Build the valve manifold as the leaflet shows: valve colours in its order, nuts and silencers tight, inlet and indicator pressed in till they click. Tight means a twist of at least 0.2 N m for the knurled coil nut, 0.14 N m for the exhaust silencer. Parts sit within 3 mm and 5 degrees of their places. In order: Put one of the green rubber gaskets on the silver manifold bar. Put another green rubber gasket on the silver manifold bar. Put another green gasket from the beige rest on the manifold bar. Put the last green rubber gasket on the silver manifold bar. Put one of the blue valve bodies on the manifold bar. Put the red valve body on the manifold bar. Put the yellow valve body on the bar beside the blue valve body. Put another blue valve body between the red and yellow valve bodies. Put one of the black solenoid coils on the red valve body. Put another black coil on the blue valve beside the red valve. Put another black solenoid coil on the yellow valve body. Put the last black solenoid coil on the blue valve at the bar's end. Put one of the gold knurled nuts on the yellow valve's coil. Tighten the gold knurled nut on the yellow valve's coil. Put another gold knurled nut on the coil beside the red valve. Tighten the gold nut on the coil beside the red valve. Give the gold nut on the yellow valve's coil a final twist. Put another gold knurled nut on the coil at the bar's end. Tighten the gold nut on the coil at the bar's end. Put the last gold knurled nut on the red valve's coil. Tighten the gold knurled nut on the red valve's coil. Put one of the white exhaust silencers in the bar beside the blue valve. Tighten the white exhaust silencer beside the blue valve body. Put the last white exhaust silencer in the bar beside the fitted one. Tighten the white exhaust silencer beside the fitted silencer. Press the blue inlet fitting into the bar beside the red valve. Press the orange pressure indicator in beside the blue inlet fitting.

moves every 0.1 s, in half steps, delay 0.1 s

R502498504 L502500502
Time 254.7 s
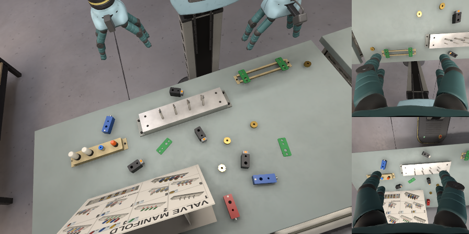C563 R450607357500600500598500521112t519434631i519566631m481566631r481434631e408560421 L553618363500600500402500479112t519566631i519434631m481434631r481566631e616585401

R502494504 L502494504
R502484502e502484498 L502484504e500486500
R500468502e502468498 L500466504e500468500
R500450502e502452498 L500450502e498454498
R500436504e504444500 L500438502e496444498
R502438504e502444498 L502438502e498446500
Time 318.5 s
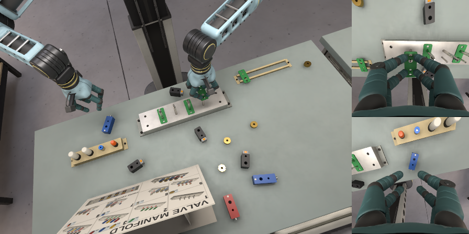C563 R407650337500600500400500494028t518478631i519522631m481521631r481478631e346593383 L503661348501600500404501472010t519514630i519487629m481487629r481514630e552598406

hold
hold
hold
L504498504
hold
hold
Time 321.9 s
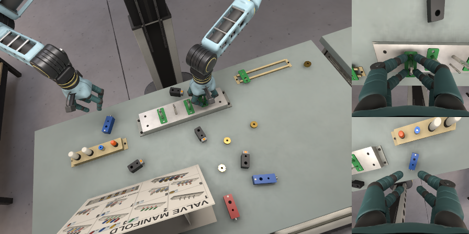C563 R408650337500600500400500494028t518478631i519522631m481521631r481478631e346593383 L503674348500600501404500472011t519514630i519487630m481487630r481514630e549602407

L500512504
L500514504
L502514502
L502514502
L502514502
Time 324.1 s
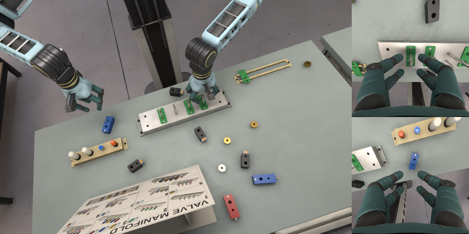C563 R408650337500600500400500494028t518478631i519522631m481521631r481478631e346593383 L503666348499600500404500472028t519523631i519478631m481479631r481522631e551600407

L535444526
L564488545
L589528562500502500500
L605556575
L614566579
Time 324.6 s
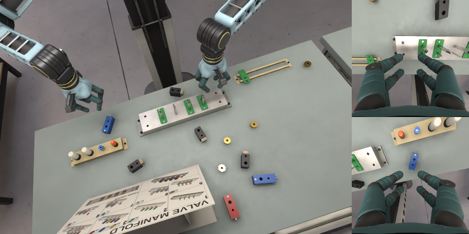C563 R408650337500600500400500494028t518478631i519522631m481521631r481478631e346593383 L514660355500600500404500472028t519522632i519478631m481478631r481522631e560596414

L614568581
L614568581
L610568579
L605566575
L587554562
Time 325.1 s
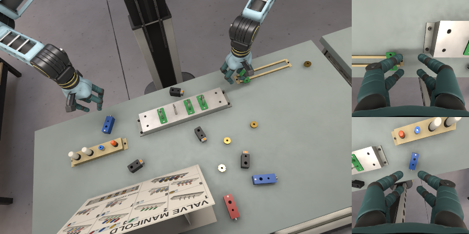C563 R408650337500600500400500494028t518478631i519522631m481521631r481478631e346593383 L538675372499600500404499473028t519522632i519478631m481478631r481522631e573596434

L566538547500502498500
L537522528
L517510513
hold
hold
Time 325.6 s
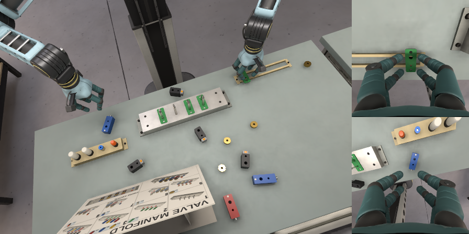C563 R408650337500600500400500494028t518478631i519522631m481521631r481478631e346593383 L549682380500600500404500473028t519522632i519478631m481478631r481522631e576595444

hold
hold
hold
L498498502
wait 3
L498500500t500505499i500495500m500494500r500506500
L498504500498498500500i500494500
L498508502t500505500
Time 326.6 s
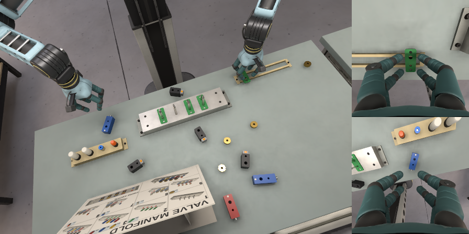C563 R408650337500600500400500494028t518478631i519522631m481521631r481478631e346593383 L549682379500600500404500473030t519524631i519477631m481477631r481523631e576595444

L498512502t500502500m500497500
L498512502500498500500
L498512502
L500514502
L500514502
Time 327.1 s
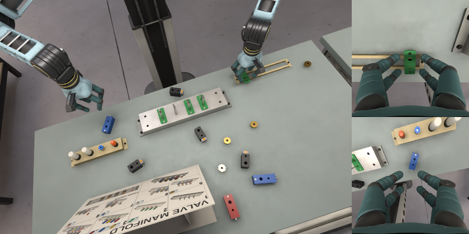C563 R408650337500600500400500494028t518478631i519522631m481521631r481478631e346593383 L549684379500600500404500472040t519528631i519472631m481472631r481528631e575596443

L500514502
L498514502
L498514502
L500510502
L500498502
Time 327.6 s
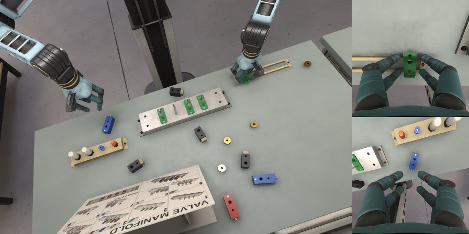C563 R408650337500600500400500494028t518478631i519522631m481521631r481478631e346593383 L549687379500600500404500472040t519528631i519472631m481472631r481528631e575597443

L500498502m500500501
hold
hold
hold
hold
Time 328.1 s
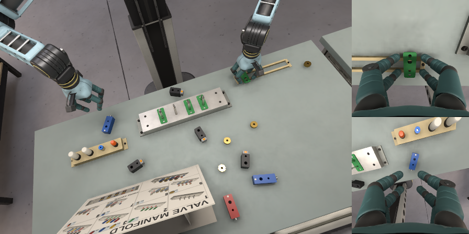C563 R408650337500600500400500494028t518478631i519522631m481521631r481478631e346593383 L549687379500600500404500472040t519528631i519472631m481472631r481528631e575597443

Lt500498500i500502500m500502500r500498500
Lt500488500i500512500m500512500r500488500
hold
L500500502t500489500i500512500m500512500r500488500
Lt500497499i500505498m500505498r500495498
Lt500496498i500508497m500508497r500492497
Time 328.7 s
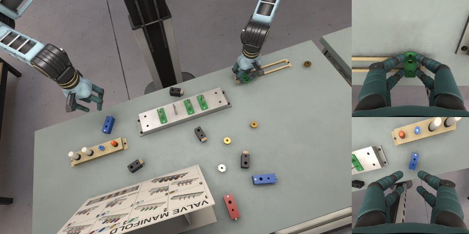C563 R408650337500600500400500494028t518478631i519522631m481521631r481478631e346593383 L549687379500600500404500472017t519516631i519483631m481482631r481517631e575597443

Lt500494498i500510497m500510497r500491497
Li500508498m500508498
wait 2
L498492500
L492484498
L473464487
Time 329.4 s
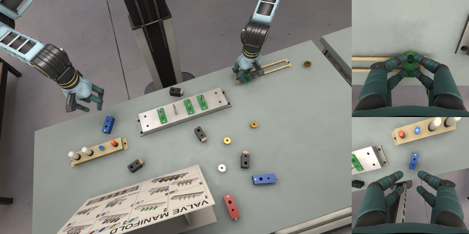C563 R408650337500600500400500494028t518478631i519522631m481521631r481478631e346593383 L549687379500600500404500472010t519513630i519487630m481486630r481513630e575597443

L449446474
L418434458
L395428445
L381428437
L377426435
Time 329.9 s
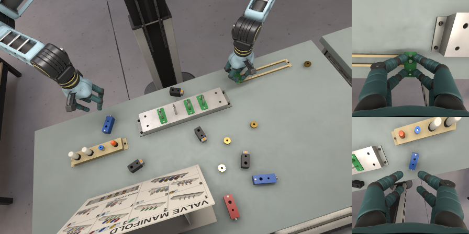C563 R408650337499600500400499494028t518478631i519522631m481521631r481478631e346593383 L537676373500600500404500472010t519513630i519487630m481487630r481513630e573597436

L377428435
L377428435
L377430437
L377434435
L375456435
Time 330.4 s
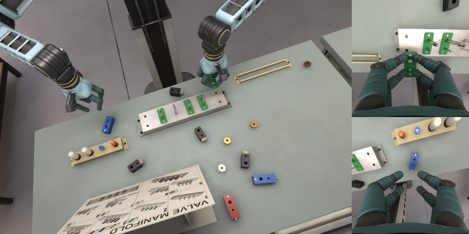C563 R408650337499600500400499494028t518478631i519522631m481521631r481478631e346593383 L511661359500600500404500472010t519513630i519487630m481487630r481513630e561598416

L375480433
L377508435
L383524439
L408530454
L439528469
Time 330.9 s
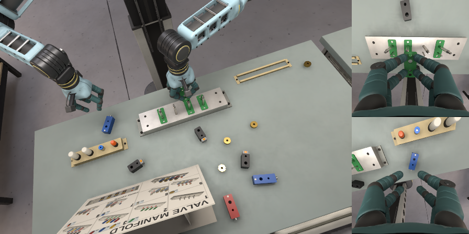C563 R408650337500600500400500494028t518478631i519522631m481521631r481478631e346593383 L484657344500600501404501472010t519513630i519487630m481487630r481513630e538598398

L471518485
L492510496
hold
hold
hold
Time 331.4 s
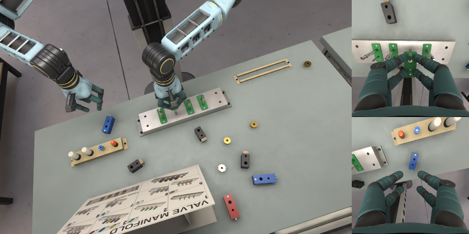C563 R408650337500600500400500494028t518478631i519522631m481521631r481478631e346593383 L476661340500600500404500472010t519513630i519487630m481487630r481513630e529599395

hold
hold
hold
L504498504
hold
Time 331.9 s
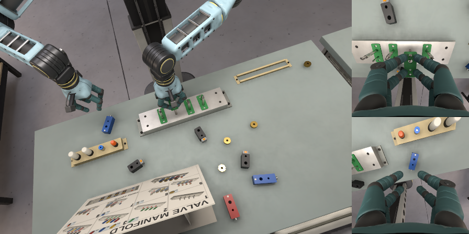C563 R407650337500600500400500494028t518478631i519522631m481521631r481478631e346593383 L476661340500600500404500472010t519513630i519487630m481487630r481513630e529599395

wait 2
L502500502
L502502504
L502506504502502502500
L502510504
L500512504
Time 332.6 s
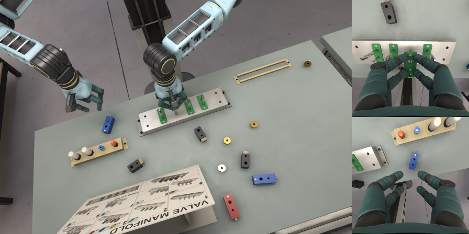C563 R408650337500600500400500494028t518478631i519522631m481521631r481478631e346593383 L476662340500600500404500472010t519513630i519487630m481487630r481513630e529599396

L500514504
L500514504
L502514502
L502512502
L502514502
